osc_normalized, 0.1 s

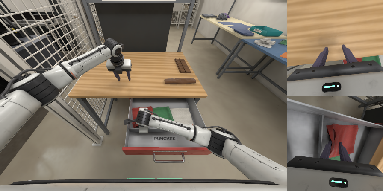R 452 1 754, 40 0 -92, 92 0 40, 31. L 671 133 951, 34 0 -94, 0 -100 0, 60. Base. Head 0 49. Camera 148 0 1371, 66 0 -75, 0 -100 0

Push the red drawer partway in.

[0.001, -0.009, 0.057, 0.001, 0.005, 0.001, 0.49, 0.000, 0.000, 0.000, 0.000, 0.000, 0.000, 0.05, 0.000, 0.000, 0.000, 0.000, 0.000]
